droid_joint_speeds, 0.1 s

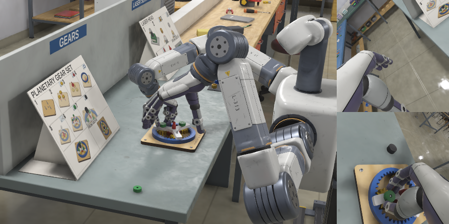R joints 111 22 -120 80 -66 111 1, 533 -203 54, 0 0 -100, -66 -75 0, 21, tips 14 28 124, 23 64 125, 6 64 126, -10 42 56, -22 42 51. L joints 153 87 -88 107 100 -116 23, 322 457 339, 0 0 -100, -100 0 0, 96, tips 15 12 123, 21 -106 124, 4 -106 125, -13 -107 122, -28 -104 102. Torso joints 574. Camera 42 1581 828, 24 -90 -37, -96 -27 5

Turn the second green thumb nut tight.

[0.32, 0.17, -0.11, 0.92, -0.94, -0.48, -1.47, 0.74, 0.000, 0.000, 0.000, 0.000, 0.000, 0.000, 0.000, 0.000, 0.000, 0.000, 0.000, 0.000, 0.000, 0.000, 0.000, -0.01, -0.01, -0.01, 0.00, 0.00, 0.01, 0.01, 0.00, 0.000, 0.000, 0.000, 0.000, 0.000, 0.000, 0.000, 0.000, 0.000, 0.000, 0.000, 0.000, 0.000, 0.000, 0.000, 0.001]
